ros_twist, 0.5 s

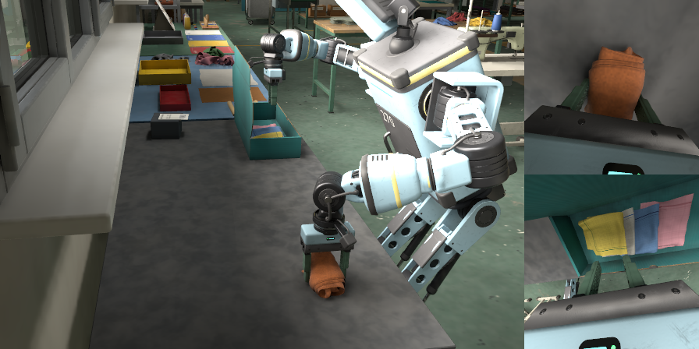R 407 -423 177, 1 11 -99, -1 -99 -11, 40. L 464 482 21, 0 1 -100, 100 -2 0, 73. Base. Camera 801 1470 710, -17 -90 -40, -98 18 2

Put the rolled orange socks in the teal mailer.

right_twist: {linear: {x: 0.000, y: 0.000, z: 0.000}, angular: {x: 0.00, y: 0.00, z: 0.00}}
right_gripper: {position: 0.040}
left_twist: {linear: {x: 0.000, y: 0.000, z: 0.000}, angular: {x: 0.00, y: 0.00, z: 0.00}}
left_gripper: {position: 0.065}
cmd_vel: {linear: {x: 0.000, y: 0.000}, angular: {z: 0.000}}
